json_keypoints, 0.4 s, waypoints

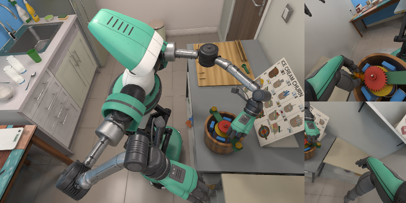R 348 -414 430, 0 0 -100, 100 -1 0, 96, tips 15 -12 123, 21 106 124, 4 106 125, -13 107 122, -28 104 102. L 513 -81 189, -2 -3 -100, 45 89 -3, 15, tips 15 -30 124, 23 -60 125, 6 -59 125, -10 -43 56, -22 -42 51. Base. Camera 368 -540 1004, -29 53 -80, 94 32 -13
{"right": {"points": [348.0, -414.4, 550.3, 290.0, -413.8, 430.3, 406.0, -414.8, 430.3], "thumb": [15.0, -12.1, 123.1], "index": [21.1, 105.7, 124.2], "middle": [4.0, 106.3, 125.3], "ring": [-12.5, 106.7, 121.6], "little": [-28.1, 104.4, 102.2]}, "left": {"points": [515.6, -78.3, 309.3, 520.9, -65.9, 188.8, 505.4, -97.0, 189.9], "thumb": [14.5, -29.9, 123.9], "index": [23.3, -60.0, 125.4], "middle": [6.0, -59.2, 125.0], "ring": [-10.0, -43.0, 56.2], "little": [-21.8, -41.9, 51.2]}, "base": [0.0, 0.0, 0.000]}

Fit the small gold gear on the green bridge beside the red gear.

{"right": {"points": [348.0, -414.3, 550.7, 289.9, -414.4, 430.7, 405.9, -414.3, 430.6], "thumb": [14.9, -12.0, 123.1]}, "left": {"points": [515.9, -77.9, 309.5, 521.6, -64.1, 188.9, 504.7, -98.6, 190.3], "thumb": [14.5, -27.2, 124.1], "index": [23.4, -61.3, 125.5], "middle": [6.0, -61.8, 125.4], "ring": [-10.1, -43.3, 56.1], "little": [-21.0, -41.1, 52.0]}, "base": [-0.1, 0.2, 0.000]}
